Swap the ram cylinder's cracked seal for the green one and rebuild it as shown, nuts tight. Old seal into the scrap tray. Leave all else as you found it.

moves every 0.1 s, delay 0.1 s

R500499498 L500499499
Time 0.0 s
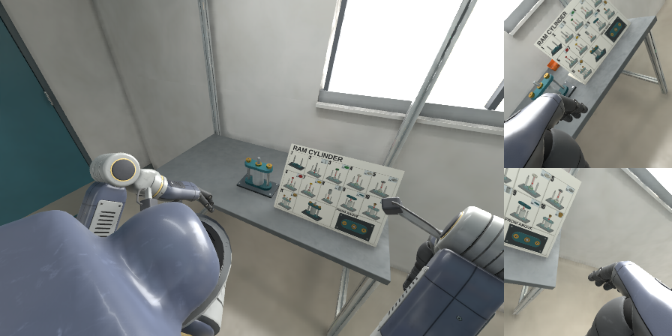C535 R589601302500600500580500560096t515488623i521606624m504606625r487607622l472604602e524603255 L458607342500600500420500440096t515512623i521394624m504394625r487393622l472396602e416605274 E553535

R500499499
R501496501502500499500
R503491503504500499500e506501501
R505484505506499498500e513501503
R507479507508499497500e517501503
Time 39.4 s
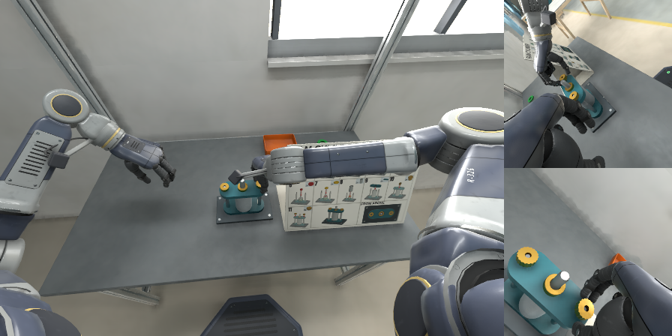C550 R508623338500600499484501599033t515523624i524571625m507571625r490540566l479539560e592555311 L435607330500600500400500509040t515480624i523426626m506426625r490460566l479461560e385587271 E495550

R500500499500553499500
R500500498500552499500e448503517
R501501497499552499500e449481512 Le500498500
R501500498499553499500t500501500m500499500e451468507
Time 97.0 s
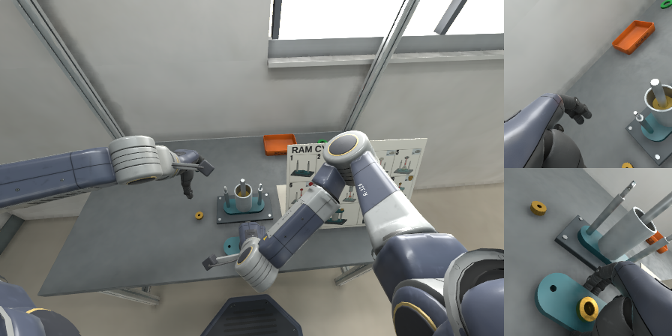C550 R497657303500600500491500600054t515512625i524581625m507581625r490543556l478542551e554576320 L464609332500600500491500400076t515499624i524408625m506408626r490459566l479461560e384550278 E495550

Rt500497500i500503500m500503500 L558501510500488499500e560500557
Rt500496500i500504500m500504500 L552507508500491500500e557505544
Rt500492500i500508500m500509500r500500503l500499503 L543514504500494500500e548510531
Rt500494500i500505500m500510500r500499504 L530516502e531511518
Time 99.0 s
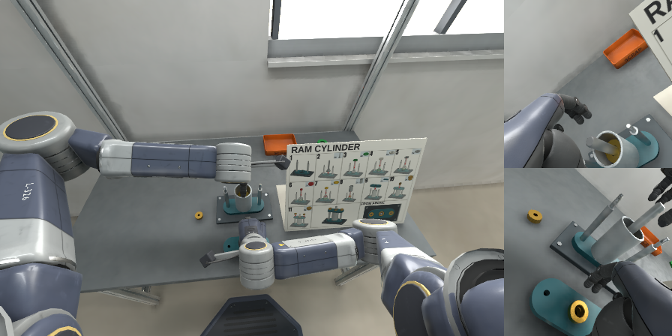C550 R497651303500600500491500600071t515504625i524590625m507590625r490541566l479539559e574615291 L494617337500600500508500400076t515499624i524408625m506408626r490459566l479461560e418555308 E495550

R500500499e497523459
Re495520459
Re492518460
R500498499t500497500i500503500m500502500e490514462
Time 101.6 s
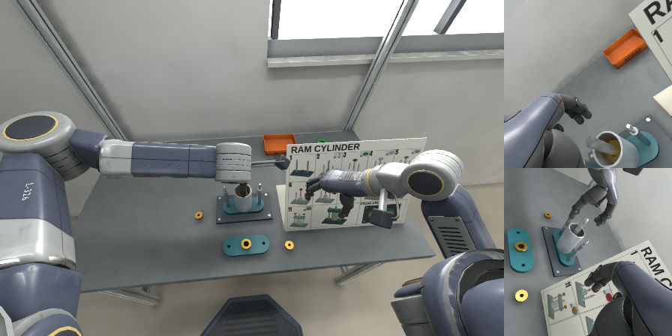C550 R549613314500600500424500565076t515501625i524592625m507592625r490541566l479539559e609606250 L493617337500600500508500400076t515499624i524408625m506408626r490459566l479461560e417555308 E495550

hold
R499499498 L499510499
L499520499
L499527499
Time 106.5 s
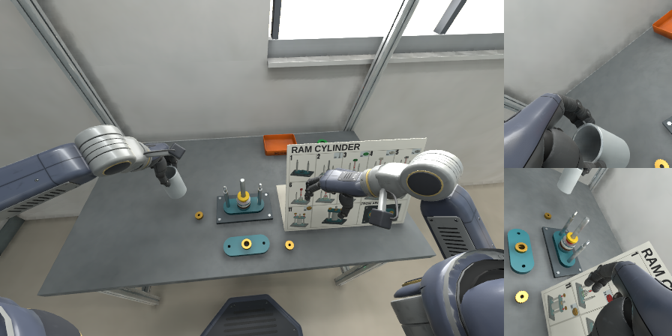C550 R549613314500600500424500565076t515501625i524592625m507592625r490541566l479539559e610606250 L438614337500600500509500400049t515486624i524423625m505420625r490458556l478458551e376563262 E495550

L478546498e497525480
L488539498e500521489
L496530499e503518497
L500520499
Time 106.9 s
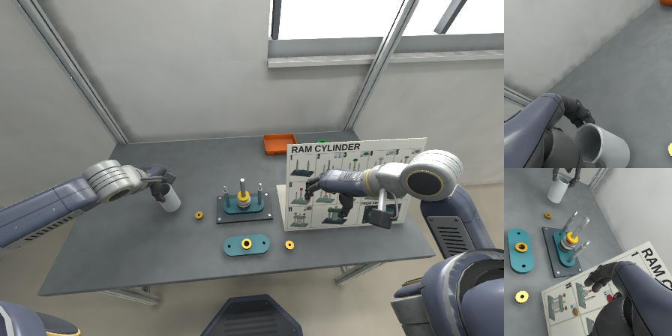C550 R549613314500600500424500565076t515501625i524592625m507592625r490541566l479539559e610606250 L430632337500600500509500400049t515486624i524423625m505420625r490458556l478458551e375571256 E495550

L501512499500500500500t500478496i498509499m501512498
L501505499t500492499i499503499m501504499
Lt500501500i500499500m500499500
Lt500502500i500498500m500498500
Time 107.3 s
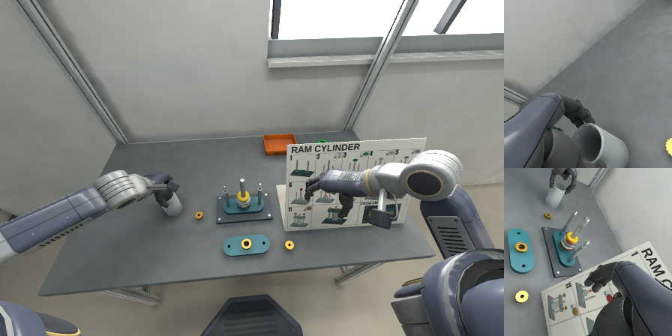C550 R549613314500600500424500565076t515501625i524592625m507592625r490541566l479539559e609606251 L430638337500600501509501400051t515487624i524423625m506419625r490458556l478458551e376575256 E495550

L499501499t500503500i500497500m499497500
Lt500504500i500496500m500496500
Lt500509500i500490500m500491500r500500503l500501501
Lt500507500m501494500r500501504l501502505
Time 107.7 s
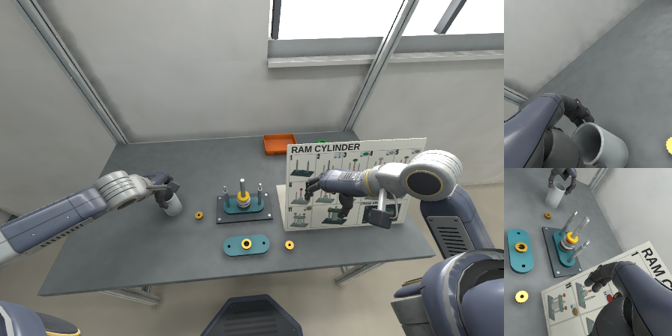C550 R549613314500600500424500565076t515501625i524592625m507592625r490541566l479539559e610606250 L430639337500600500509500400057t515490624i524419625m505416625r490458556l478458551e376575255 E495550

Lt500504500m501497500r500502507l500501504
Lr500500504l500501502
L500498499t500499500r500500503l500500502
L500490499t500499500r500500502
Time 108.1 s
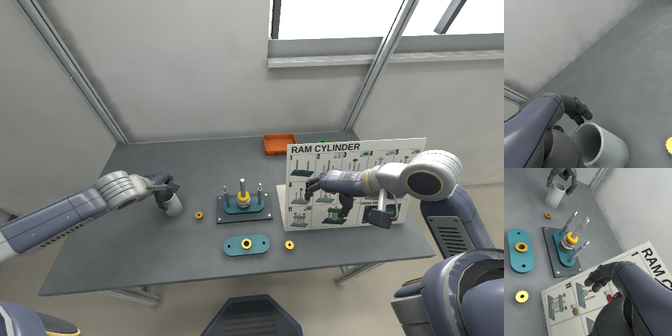C550 R549613314500600500424500565076t515501625i524592625m507592625r490541566l479539559e610606250 L430638337500600500509500400071t515497624i524411625m506410625r490459562l478460555e376575256 E495550

L500480499500501500500t500502500i499497500m500497500
L501470498500504500500r500500502l500500502
L503464496500508500500i500498500m500498500r500500502e495472497
L505465492500517500500
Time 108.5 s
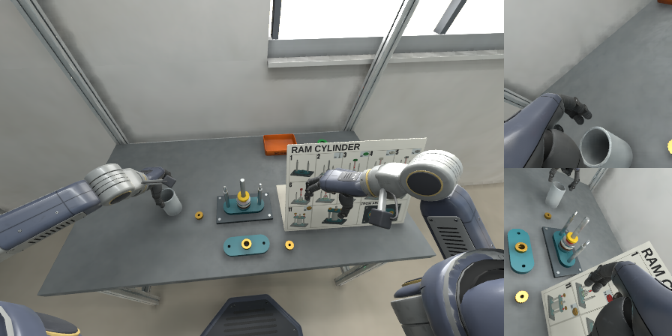C550 R549613314500600500424500565076t515501625i524592625m507592625r490541566l479539559e610606250 L430628337500600500504500400075t515498624i523408625m506408625r490459565l478460558e374567255 E495550

L507470489500526500500r500501501l501500501
L508475487500532500500
L509478486500534500500
L508481487500532500500l500501501
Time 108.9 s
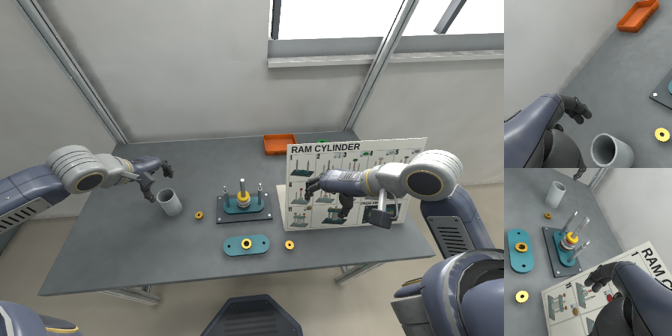C550 R549613314500600500424500565076t515501625i524592625m507592625r490541566l479539559e610606251 L433617333500600500471500404076t515498624i524408625m506408625r490460566l479460559e373558249 E495550

L507484489500529499500
L506488491500522499500
L504492494500515500500
L502496496499508500500
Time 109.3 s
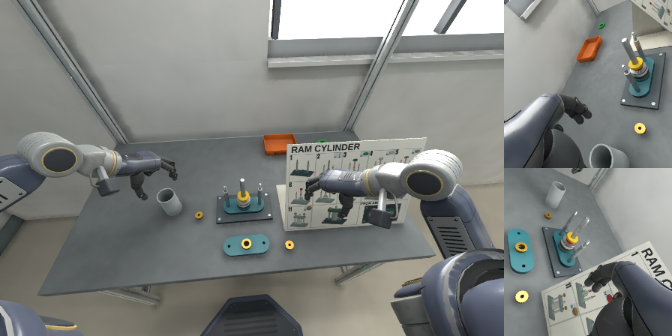C550 R549613314500600500424500565076t515501625i524592625m507592625r490541566l479539559e610606251 L436610328500600501432500427076t515498624i524408625m506408625r490460566l479461560e372559247 E495550

L501498498
hold
hold
Lt500501500i499499500m500501500
Lt500504500i497495500m499512499
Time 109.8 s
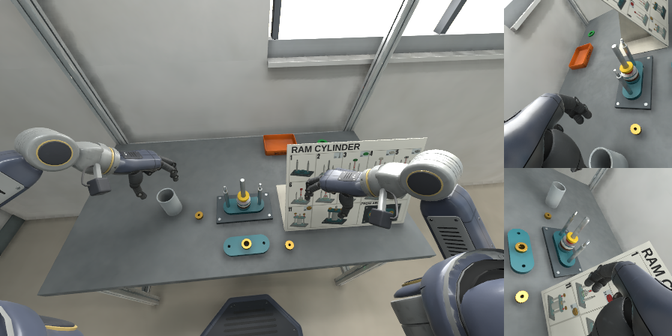C550 R549613314500600500424500565076t515501625i524592625m507592625r490541566l479539559e610606251 L436609327500600500429500430076t515498624i524408625m506408625r490460566l478461560e372560247 E495550

Lt500508500i495491500m498532484
Lt500511499i493489499m499543462
Lt500509498i494492498m501532458
hold
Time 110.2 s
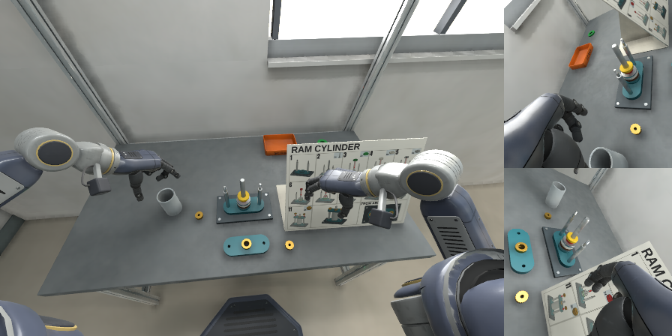C550 R549613314500600500424500565076t515501625i524592625m507592625r490541566l479539559e610606251 L436609327500600500429500430071t515509624i517396625m505449597r490460566l478461560e372560247 E495550

hold
Lt500501500m501501494
Lm500500495
hold
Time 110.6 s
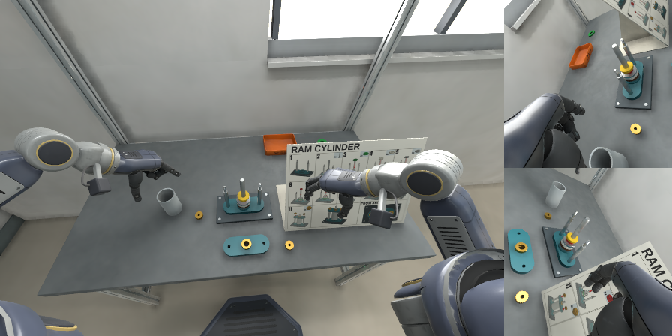C550 R549613314500600500424500565076t515501625i524592625m507592625r490541566l479539559e610606251 L436609327500600500429500430072t515512623i515394624m506456577r490460566l478461560e372560247 E495550

Rt500498500i498503500m499492498
Rt500493500i496507500m498469487
Rt500489499i493511499m499458469
Rt500490498i493509498m501465457
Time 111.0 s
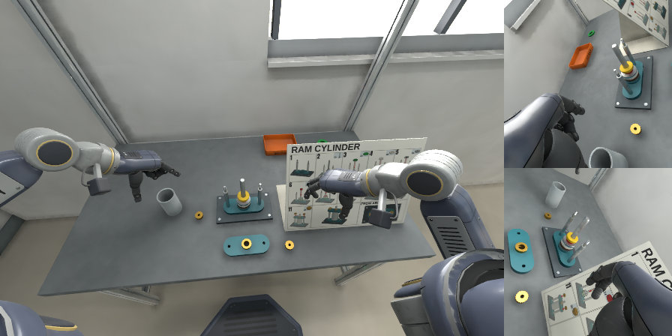C550 R549613314500600500424500565072t515496625i521598625m505569617r490541566l479539559e610606251 L436609327500600500429500430072t515512623i515394624m506456575r490460566l478461560e372560247 E495550

hold
hold
Ri500503499m500499494
Rt500499500m500500495
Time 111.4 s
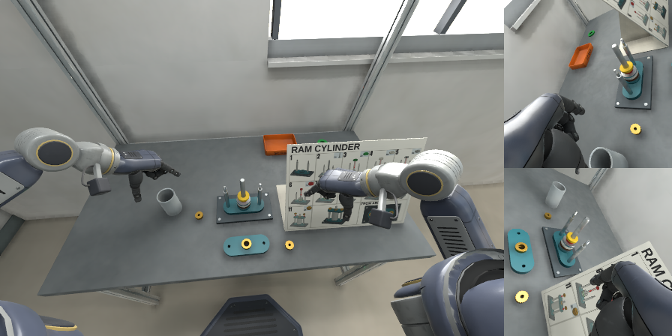C550 R549613314500600500424500565069t515489623i515601625m506543579r490541566l479539559e610606251 L436609327500600500429500430072t515512623i515394624m506456575r490460566l478461560e372560247 E495550

hold
hold
hold
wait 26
Rt500512502i500493501 L512500501497504499500t500487502i500507502e501497514
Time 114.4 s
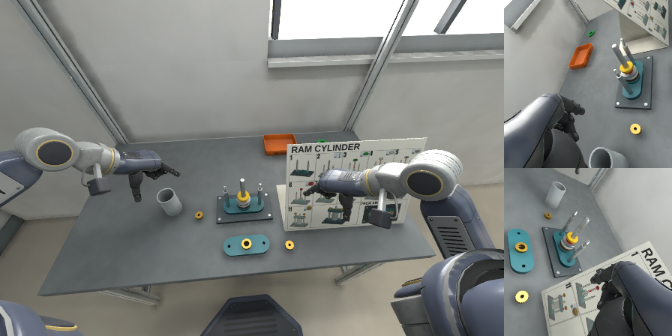C550 R549613314500600500424500565071t515488623i515604624m506543574r490541566l479539559e610606251 L436609327500600500429500430072t515512623i515394624m506456575r490460566l478461560e372560247 E495550

Rt500517502i500488501 L524500504494509497500t500483502i500512502e504499529
Rt500515501i500489500 L531500507492512497500t500485501i500515501e508502540
Rt500510500i500494499 L535501508491513496500t500490500i500512500e513504546
Rt500508499i500492499 L536501508490514496500t500496500i500510500e515506545
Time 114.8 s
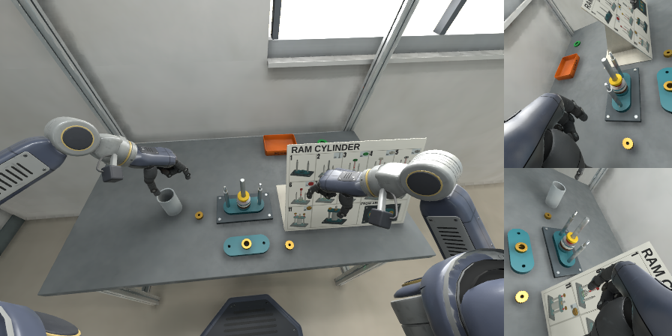C550 R549613314500600500424500565047t515505625i515590626m506543574r490541566l479539559e610606251 L447609329503599490420496441048t515495625i515409626m506456575r490460566l478461560e374560258 E495550

Rt500507500i500493500 L536500507490514496500t500495500i500505500e520508546
Rt500502500i500498500 L536500507490514496500t500499500i500501500e523508544
Rt500504500i500496500 L536501507490514495500t500492500i500506500m500500499r500500499l500499499e527507543
Rt501514499i501485499m500500498r500500498l500500498 L537501507490514495500t500499500i500502500m500501500r499500500e531507542
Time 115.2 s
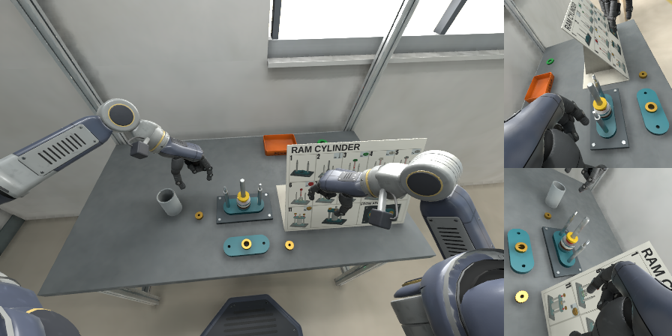C550 R549613314500600500424500565037t515511625i515584625m506543574r490541566l479539559e609607250 L465610333506596471407494463038t515490625i515417626m506456574r490460566l478461560e386563282 E495550

Rt500504500i500495500m500500499r500499500l500499500 L537501507491513496500t500494499i500508499m500500499r500500499e534509539
Rt500495500i500504500m500500501r500500501l500500501 L536500508491513496500t500502500i500498500m501500500r500500501l501500501e538509537
R498499499500499500500l500500501 L536501507490514496500t500502500r500500501e542507535
R489498501501497500500m500500501 L536502507490514496500m500500501e546505533
